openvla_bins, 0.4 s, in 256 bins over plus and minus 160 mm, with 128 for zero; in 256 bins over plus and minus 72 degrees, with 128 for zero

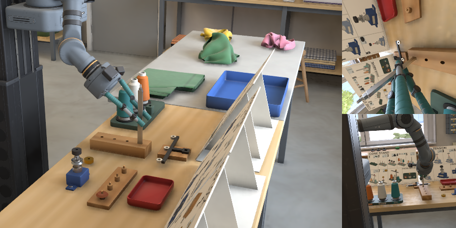R -84 19 1487, 71 70 4, -70 71 -6, 20. Base. Camera 682, 3 -93 -37

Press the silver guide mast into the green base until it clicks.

128 128 128 128 128 128 0 128 128 128
